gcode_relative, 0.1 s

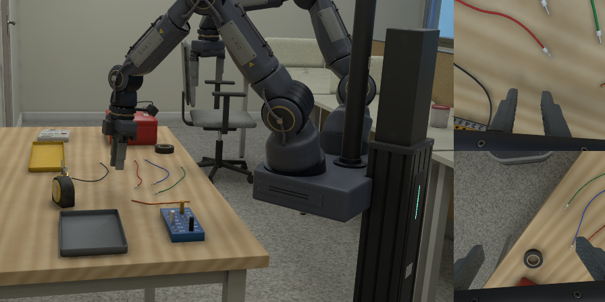R 445 24 1053, 0 0 -100, 0 100 0, 110. L 444 401 866, 4 9 -100, -91 41 0, 28. Camera -678 1530 1309, 55 -80 -24, -82 -58 5

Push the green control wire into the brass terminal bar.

T2 G91 G1 X-18.9 Y-10.9 Z-0.6 A-1.7 B0.7 C5.0 S27.8
